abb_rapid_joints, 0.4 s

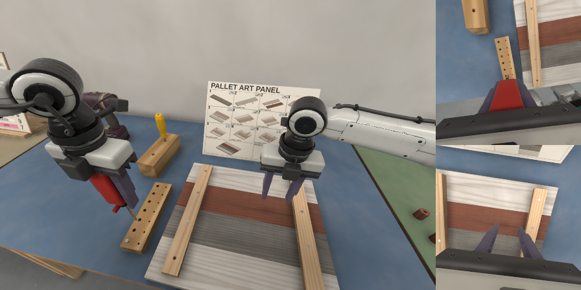R joints 84 41 -85 107 86 -92 -103, 439 -166 88, 0 0 -100, -21 -98 0, 54. L joints 118 53 -109 121 -75 85 52, 378 216 169, 1 0 -100, -22 -97 0, 42. Torso joints 317. Base. Head 0 40. Camera 155 0 516, 77 0 -64, 0 -100 0
T_ROB_R: MoveAbsJ [84.1,41.3,-85.3,106.7,85.9,-91.9,-102.7], vmax, fine, tool0;
T_ROB_R: g_MoveTo 54.3;
T_ROB_L: MoveAbsJ [117.9,53.2,-109.1,121.5,-74.6,84.6,51.8], vmax, fine, tool0;
T_ROB_L: g_MoveTo 41.8;
Set_torso [316.8];
Set_base [0.0,0.0,0.0];
Set_head [-0.1,40.0];

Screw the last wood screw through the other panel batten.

T_ROB_R: MoveAbsJ [84.0,41.3,-85.4,106.7,85.8,-91.8,-102.7], vmax, fine, tool0;
T_ROB_L: MoveAbsJ [117.7,61.8,-110.8,129.4,-77.9,85.1,51.8], vmax, fine, tool0;
T_ROB_L: g_MoveTo 31.9;
Set_torso [317.7];
